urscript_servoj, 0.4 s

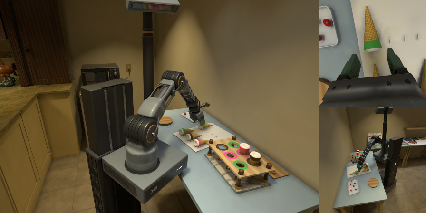R joints -100 54 78 -26 27 49, -11 620 936, 13 43 -90, 96 -30 0, 66. Torso joints 580. Base. Camera 572 -457 1522, -62 69 -37, 74 67 1
servoj([-1.7449, 0.9366, 1.3599, -0.4601, 0.4714, 0.8473])
rq_move(76)
set_torso([0.580])
set_base([0.000, 0.000, 0.0000])

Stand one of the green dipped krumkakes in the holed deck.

servoj([-1.7265, 1.0816, 1.2118, -0.4507, 0.4750, 0.8178])
rq_move(89)
set_base([0.000, 0.000, -0.0002])
